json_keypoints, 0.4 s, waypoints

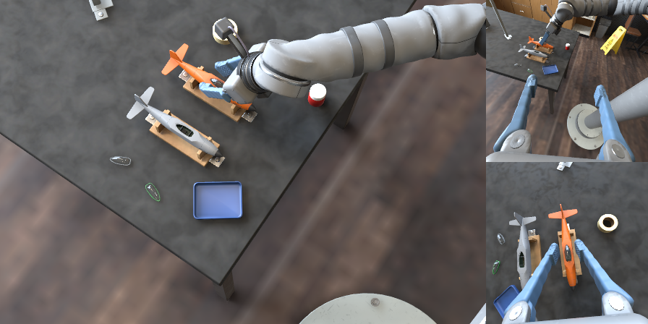R 677 -155 74, 56 7 -82, 13 -99 0, 34. L 362 235 257, 26 -83 -50, -95 -30 0, 124. Camera 290 197 1168, 21 -23 -95, -75 -66 -1
{"right": {"points": [609.4, -163.2, 172.6, 673.4, -127.8, 73.6, 680.3, -181.4, 73.7]}, "left": {"points": [331.1, 334.5, 316.5, 293.5, 213.7, 256.7, 430.9, 256.8, 256.6]}}

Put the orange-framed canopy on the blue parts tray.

{"right": {"points": [609.4, -163.2, 172.7, 674.9, -139.2, 73.8, 678.8, -169.9, 73.9]}}
